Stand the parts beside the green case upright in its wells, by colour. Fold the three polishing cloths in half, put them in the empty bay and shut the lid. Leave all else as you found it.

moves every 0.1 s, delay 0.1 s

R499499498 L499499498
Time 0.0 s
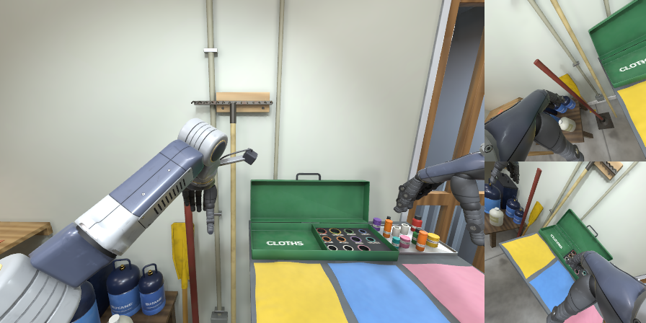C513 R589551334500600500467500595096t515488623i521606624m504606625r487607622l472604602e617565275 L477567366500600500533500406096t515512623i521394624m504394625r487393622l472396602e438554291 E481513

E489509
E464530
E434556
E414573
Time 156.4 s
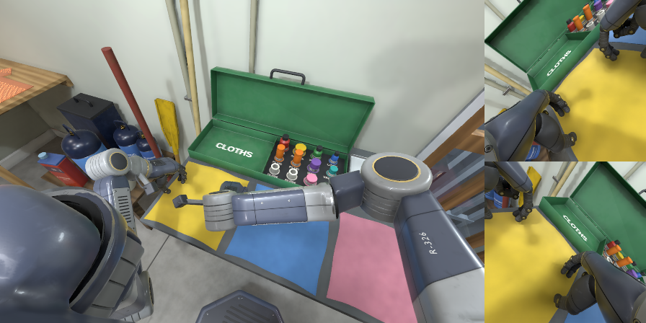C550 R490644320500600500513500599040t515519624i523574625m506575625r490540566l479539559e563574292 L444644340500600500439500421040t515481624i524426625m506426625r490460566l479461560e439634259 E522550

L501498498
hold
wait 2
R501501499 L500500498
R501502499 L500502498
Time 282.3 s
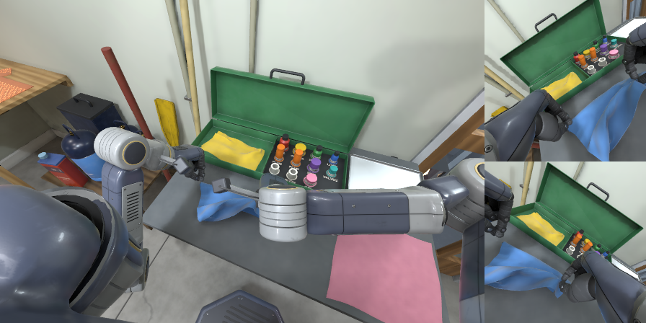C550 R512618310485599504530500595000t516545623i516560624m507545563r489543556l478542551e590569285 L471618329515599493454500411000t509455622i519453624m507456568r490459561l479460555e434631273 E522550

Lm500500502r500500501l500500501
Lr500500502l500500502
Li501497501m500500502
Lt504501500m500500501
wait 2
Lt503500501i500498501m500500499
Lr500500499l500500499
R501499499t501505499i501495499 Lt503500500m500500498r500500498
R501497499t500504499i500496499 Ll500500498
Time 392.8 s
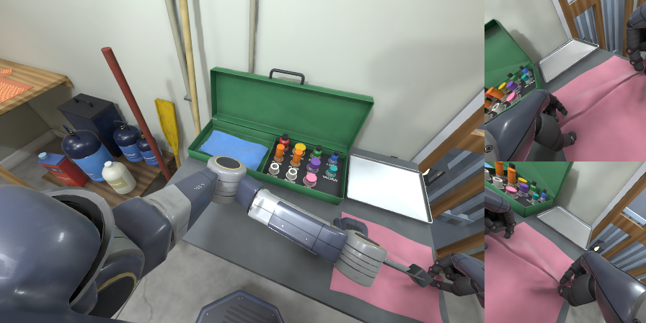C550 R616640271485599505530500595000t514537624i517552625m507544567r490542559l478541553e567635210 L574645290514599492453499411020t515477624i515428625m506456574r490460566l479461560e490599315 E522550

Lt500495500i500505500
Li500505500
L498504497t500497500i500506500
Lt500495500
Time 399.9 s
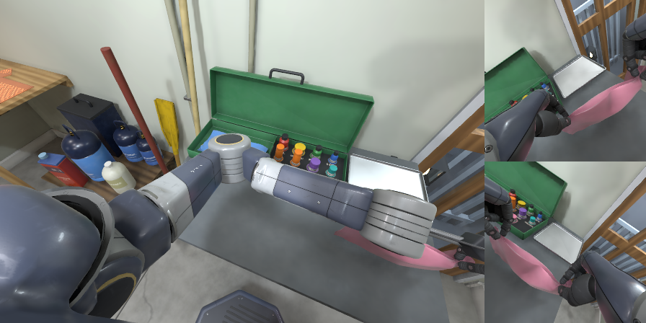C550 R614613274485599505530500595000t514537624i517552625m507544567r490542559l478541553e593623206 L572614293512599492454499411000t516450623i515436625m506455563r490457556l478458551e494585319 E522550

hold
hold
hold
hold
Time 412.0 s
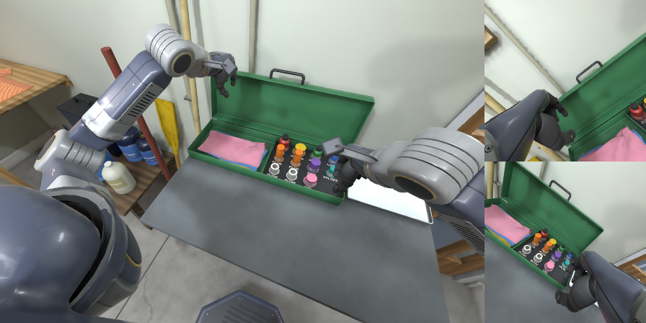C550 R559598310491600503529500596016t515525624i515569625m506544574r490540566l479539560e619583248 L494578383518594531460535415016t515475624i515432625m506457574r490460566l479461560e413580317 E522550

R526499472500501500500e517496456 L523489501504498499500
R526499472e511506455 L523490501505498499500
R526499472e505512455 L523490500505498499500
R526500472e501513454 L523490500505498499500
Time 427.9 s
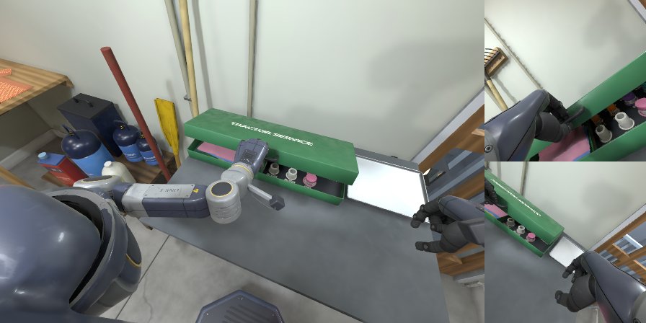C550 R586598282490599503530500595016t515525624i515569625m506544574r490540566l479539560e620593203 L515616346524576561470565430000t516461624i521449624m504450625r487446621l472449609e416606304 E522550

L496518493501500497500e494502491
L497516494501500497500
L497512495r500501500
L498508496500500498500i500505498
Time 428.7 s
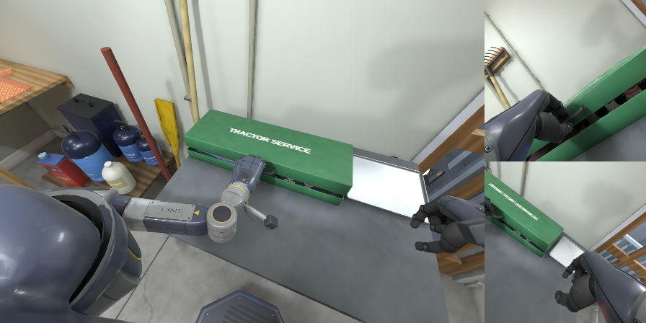C550 R586598282490599503530500595016t515525624i515569625m506544574r490540566l479539560e619593203 L514626343525573564471569433000t516461624i521449624m504450624r487447621l472449609e414608301 E522550

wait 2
L499499498
L499500498
L498502498m500500501
L498502497500500498500
L498502497
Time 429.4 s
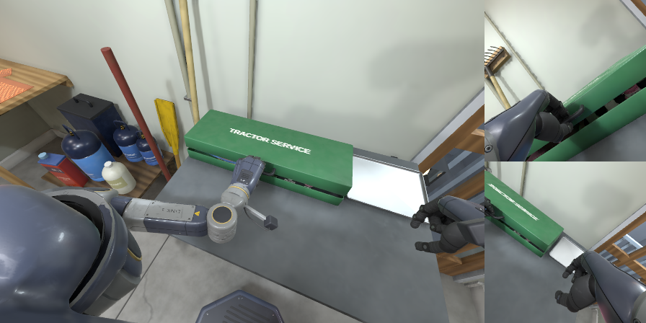C550 R586598282490599503530500595016t515525624i515569625m506544574r490540566l479539560e619593203 L514628343525572564471569434000t516461624i521449624m504450625r487447621l472449609e414608300 E522550

L498502498m500504497
L498502498
L498502498500500498500
L498503498
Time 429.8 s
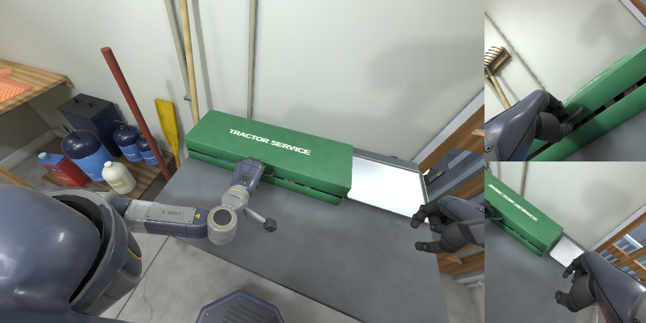C550 R586598282490599503530500595016t515525624i515569625m506544574r490540566l479539560e619593203 L514629342526572565471570435000t516461624i521449624m504451624r487447621l472449609e414608300 E522550

L498503497m501502499
L498502498
L498502498499500497500
L498502497500500497500
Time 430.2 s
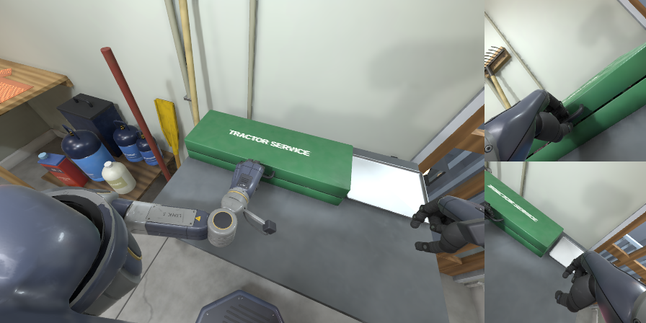C550 R586598282490599503530500595016t515525624i515569625m506544574r490540566l479539560e619593203 L514631342526571565472570435000t516461624i521449624m505451624r487447621l472449609e414608299 E522550

L499503498i499504498
L499502498
L498503497
L498504498499500498500i500505498l501504499
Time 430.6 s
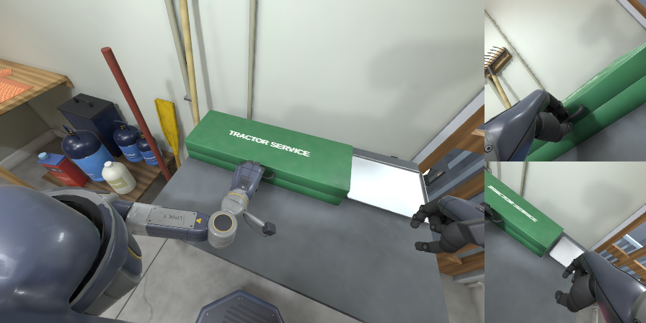C550 R586598282490599503530500595016t515525624i515569625m506544574r490540566l479539560e620593203 L514632342526570566472571436000t516460624i520448624m505450624r487446621l472448609e414609299 E522550

L499499499500500499500r501503499
L499499499499500499500
hold
Ll502505498
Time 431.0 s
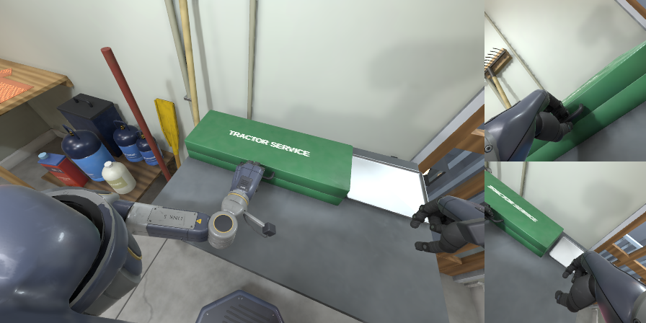C550 R586598282490599503530500595016t515525624i515569625m506544574r490540566l479539560e620593203 L514632342526570567471571436000t516460624i521448624m505450624r488447621l472448609e414609299 E522550

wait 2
L498499497499500497500t500486495i500504499m500502499r500502499l501503499
L498499496t500496499i500501500m500501500r500501500l500501500
L498499496t500501500i500499500m500499500r500499500l500499500
Lt500502500i500498500m500498500r500498500l500498500
Lt500503499i500497499m500497499r500497499l499497500
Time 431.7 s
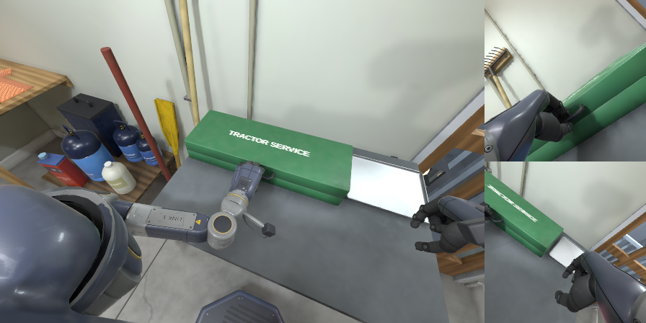C550 R586598282490599503530500595016t515525624i515569625m506544574r490540566l479539560e620593203 L514632342527570566472572436000t516462625i521446625m505448625r488445622l473447609e414609299 E522550

L499500498499500499500t500504499i500497499m500495499r500496500l499496500
Lt500510500i500488500m500489499r500488500l499483500
L499499499i499487500m500488499r500489500l500484500
Li499492500m500489500r500494500l500490499
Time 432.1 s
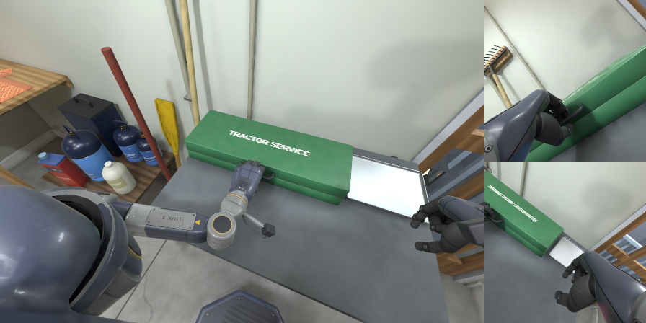C550 R586598282490599503530500595016t515525624i515569625m506544574r490540566l479539560e620593203 L514632341527570566473571435015t516469624i521437625m505439624r488436622l471435610e414609299 E522550

Li500499500m500496500l501498500
Li500502501m500500501r500501500l500501500
Lr500501500
L499500500m499501501l500501500
L499501500
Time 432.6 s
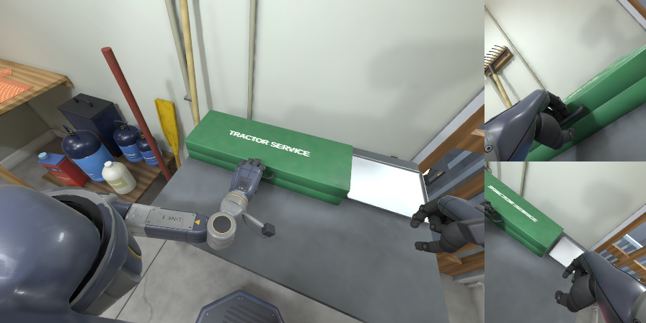C550 R586598282490599503530500595016t515525624i515569625m506544574r490540566l479539560e620593203 L514632341527570566473571435024t516473624i521433626m504433625r488433622l472430609e414609299 E522550

hold
L500500500
hold
hold
L499498498
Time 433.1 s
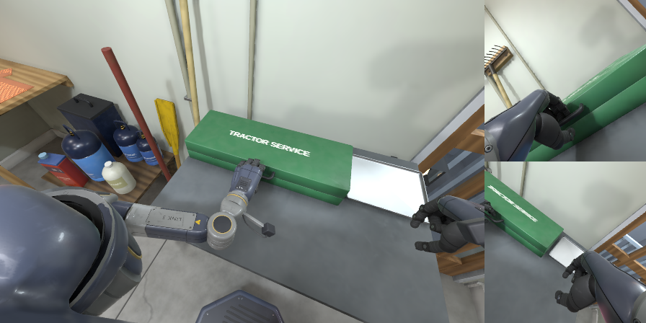C550 R586598282490599503530500595016t515525624i515569625m506544574r490540566l479539560e620593204 L514632342527570566473571435024t516473624i521434626m503435625r488433622l472431609e414609299 E522550

L497494495
L495489489
L494486486
L495488488
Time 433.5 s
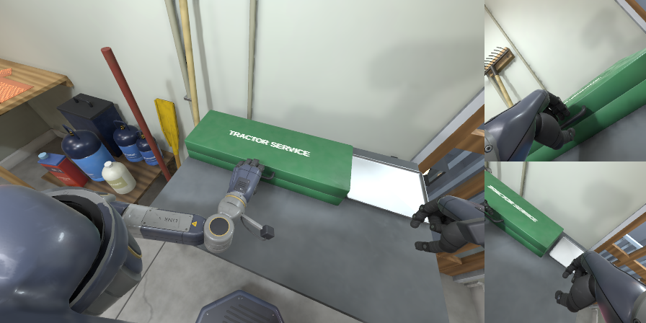C550 R586598282490599503530500595016t515525624i515569625m506544574r490540566l479539560e620593203 L512628338527570566473571435024t516473624i521434626m503434626r488433622l472431609e412608298 E522550

L497492492
hold
L499499499
hold
hold
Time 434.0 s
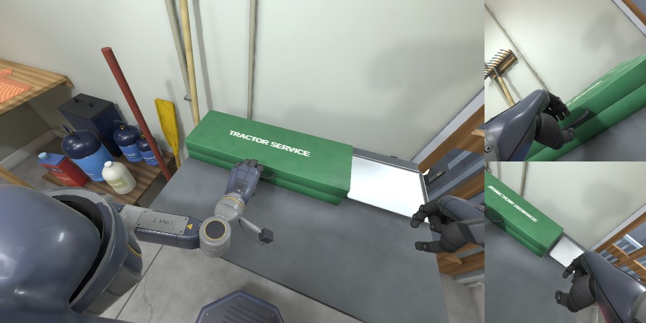C550 R586598282490599503530500595016t515525624i515569625m506544574r490540566l479539560e620593203 L511626336527570566473571435024t516473624i521434626m503434626r488433622l472431609e412608298 E522550

Rt500495500i500504500 L498498498t499504500i500496500m501496500r500496500l500496500
Rt500487500i500513500 L497496497499500500500t499512500i500488500m501487500r500489500l500489500
Rt500479500i500520500 L494493497497500500500t500520500i500480500m500481500r500485501l500481500
Rt500475500i500525500 L492490496496500501500t500525500i500476500m500477500r500479501l499477497
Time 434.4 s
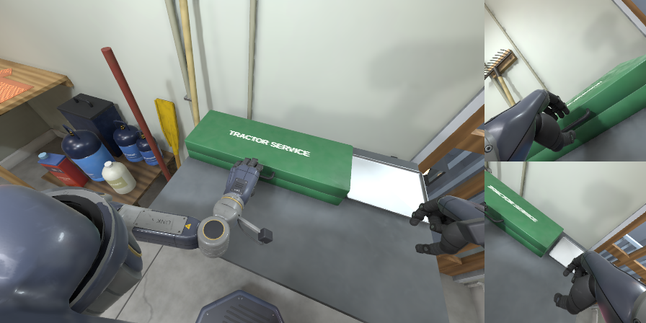C550 R586598282490599503530500595034t515513625i515581626m506544574r490540566l479539560e620593203 L510625335527572564473570434047t515484625i521422626m504422626r488423622l472419610e411607298 E522550

Rt500478499i500521499 L490486493495500502500t500525499i500478500m500478500r500479500l500478493
Rt500483498i500515498 L488483492493500502500t500520498i500481498m500479499r500478499l501488495
Ri500508498 L487483492493500502500r500485499l500492496
Rt500495499 L487483492493500502500r500491499
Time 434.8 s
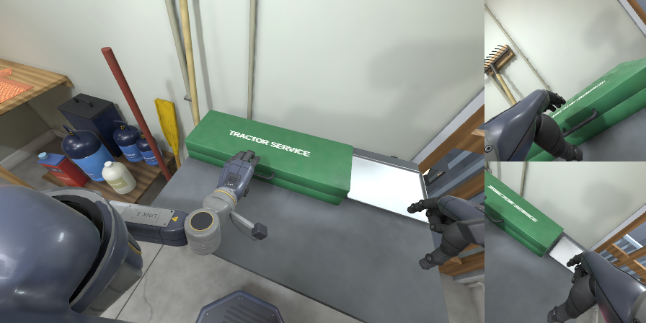C550 R586598282490599503530500595069t515490623i515604624m506544574r490540566l479539560e620593203 L505618332525578557471562427096t515510623i521396625m504395625r488396622l473398604e407603297 E522550

L487483493493500502500t500502500
L487483495493500502500
L488484496493500502500
L492490496
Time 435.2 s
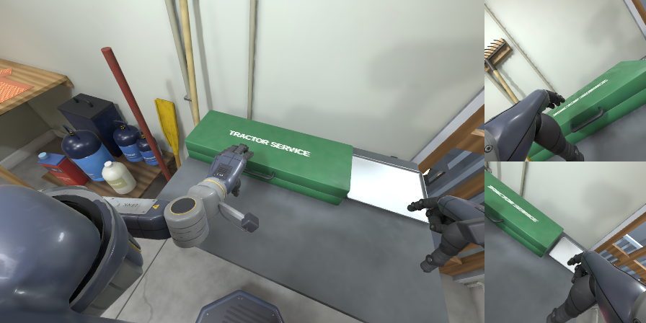C550 R586598282490599503530500595072t515488623i515605624m506544574r490540566l479539560e620593203 L500611330523585548469553421096t515512623i521395624m504394625r488393622l472396602e404599296 E522550

L497496498499500501500
hold
hold
hold
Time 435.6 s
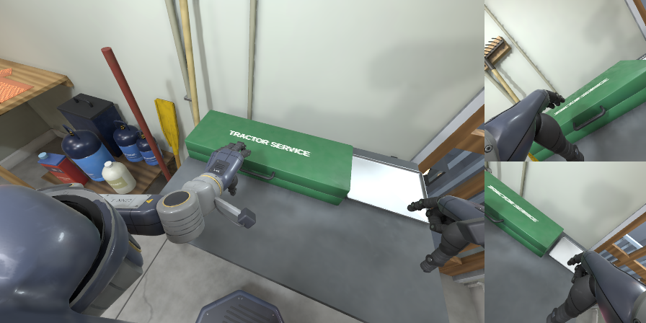C550 R586598282490599503530500595072t515488623i515605624m506544574r490540566l479539560e620593203 L499610329522586547468552420096t515512623i521395624m504394625r488393622l472396602e403599297 E522550

hold
hold
hold
L499500498
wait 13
L500499499
hold
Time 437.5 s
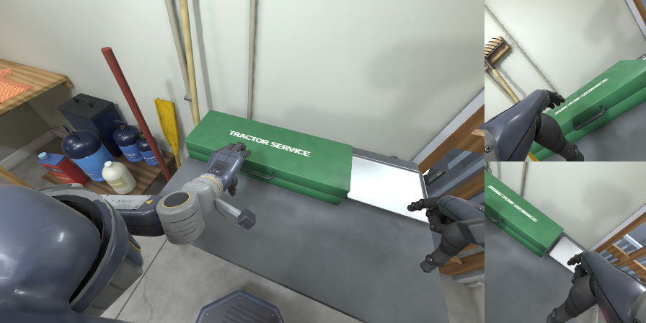C550 R586598282490599503530500595072t515488623i515605624m506544574r490540566l479539560e620593203 L499610329522586547469552420096t515512623i521395624m504394625r488393622l472396602e404599297 E522550

hold
hold
hold
hold
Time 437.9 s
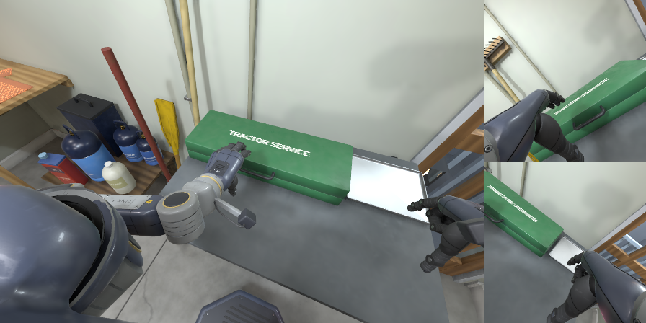C550 R586598282490599503530500595072t515488623i515605624m506544574r490540566l479539560e620593203 L499610329522586547469552420096t515512623i521395624m504394625r488393622l472396602e404599297 E522550

hold
hold
hold
hold
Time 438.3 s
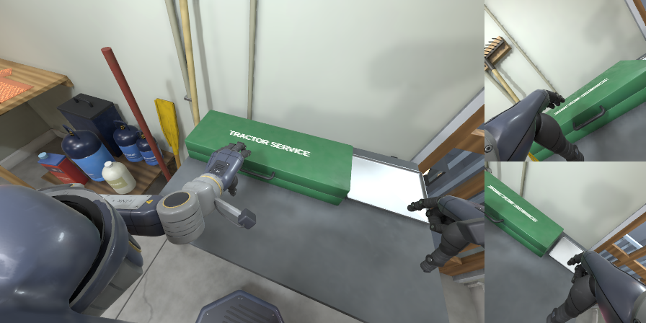C550 R586598282490599503530500595072t515488623i515605624m506544574r490540566l479539560e620593203 L499610329522586547469552420096t515512623i521395624m504394625r488393622l472396602e404599297 E522550

done
